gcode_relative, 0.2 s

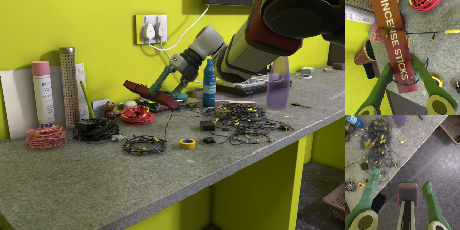R 620 -50 299, 22 12 -97, -31 -93 -18, 100. L 541 432 134, -16 65 -74, 54 -57 -62, 43. Camera -392 372 355, 96 3 -29, 3 -100 0

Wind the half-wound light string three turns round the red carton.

T2 G91 G1 X-3.9 Y-0.1 Z2.8 A5.8 B4.4 C-3.9 S33.5
